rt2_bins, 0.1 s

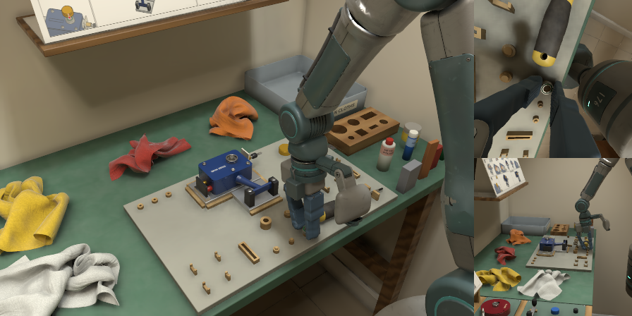R 379 -95 34, -21 3 -98, -97 11 21, 21. Base. Camera 13 436 695, 59 -53 -60, -66 -75 0

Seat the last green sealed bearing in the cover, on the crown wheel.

0 129 128 132 128 128 128 202 128 128 128
